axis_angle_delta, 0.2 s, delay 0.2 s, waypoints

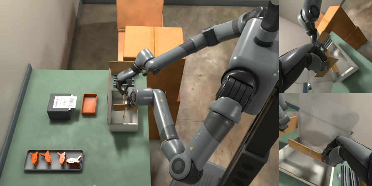R 587 50 117, -12 27 -96, 89 46 2, 0, tips 17 39 123, 24 54 124, 6 54 124, -14 42 56. L 488 158 191, 28 14 -95, -46 89 0, 0, tips 16 -40 124, 24 -55 124, 6 -54 125, -14 -43 57. Base. Camera 83 944 1332, 27 -58 -77, -89 -45 3

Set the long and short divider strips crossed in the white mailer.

right position: -0.2 0.4 -2.4; rotation: 0.42 -0.89 0.14 3.6; thumb: 0.1 1.2 -0.4; index: 0.0 -0.6 -0.2; middle: 0.0 -0.4 -0.2; ring: 0.0 0.0 0.1
left position: 1.7 -2.4 -3.2; rotation: 0.48 -0.85 -0.21 0.6; thumb: 0.2 -1.3 -0.4; index: 0.0 0.5 -0.2; middle: 0.0 0.6 -0.3; ring: 0.0 0.0 0.0
